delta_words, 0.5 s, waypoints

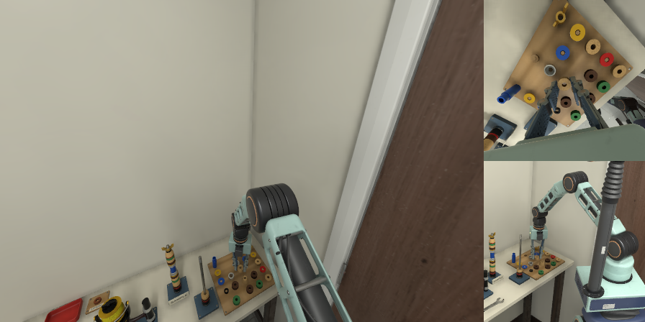R -7 753 523, -1 100 0, 99 1 -15, 29. Base. Camera 800, 0 38 93, 100 0 0

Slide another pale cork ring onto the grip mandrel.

R left 28 up 172 near 12 ccw 6 close 10 B500500500
